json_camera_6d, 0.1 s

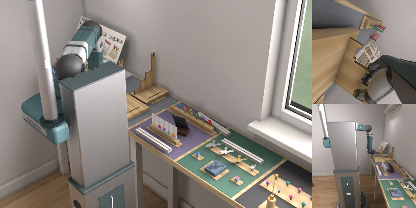R -224 -102 2636, 69 -15 70, -71 -34 62, 29, tips 15 25 124, 21 69 125, 4 69 126. Base. Camera 2245, -1 -84 -54
{"arm": {"position": [-0.224, -0.102, 2.636], "rotation": [-0.149, 0.927, 0.345, -0.705, -0.344, 0.620], "gripper": 0.029, "thumb": [0.015, 0.025, 0.124], "index": [0.021, 0.069, 0.125], "middle": [0.004, 0.069, 0.126]}, "base": [0.000, 0.000, 0.000]}

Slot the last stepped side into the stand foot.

{"arm": {"position": [-0.224, -0.102, 2.636], "rotation": [-0.149, 0.927, 0.345, -0.706, -0.344, 0.619], "gripper": 0.030, "thumb": [0.015, 0.024, 0.124], "index": [0.021, 0.070, 0.125], "middle": [0.004, 0.069, 0.126]}, "base": [0.000, 0.000, 0.000]}
